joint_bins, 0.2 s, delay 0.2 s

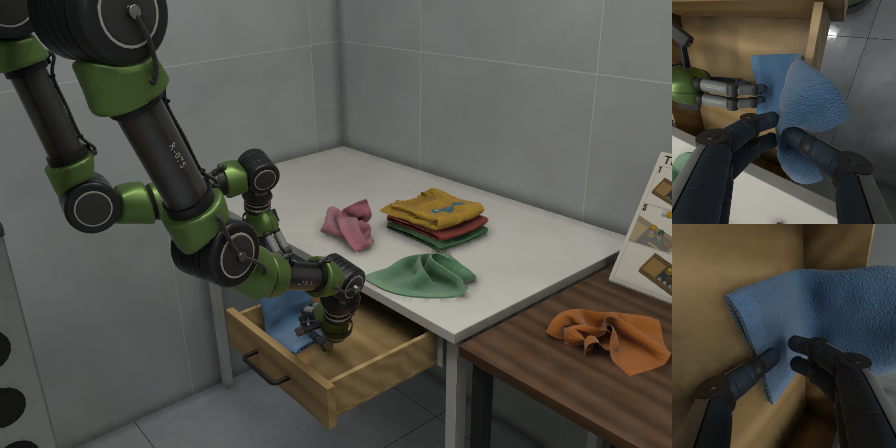R joints -14 14 51 15 -59 -79, 510 24 700, 9 81 -58, 0 58 81, 8, tips 0 -12 145, 12 13 147, -12 13 146. L joints -10 5 91 -18 -94 -79, 505 128 810, 8 -39 -92, 0 92 -39, 3, tips 0 8 142, 12 -13 146, -12 -12 146. Torso joints 678. Base. Camera -199 -1039 1479, 55 74 -38, 79 -61 -5

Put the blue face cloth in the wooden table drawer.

131 127 129 128 127 125 30 128 127 128 128 128 128 128 128 128 127 128 126 126 129 130 0 128 128 128 128 128 128 128 128 128 128 128 128 128
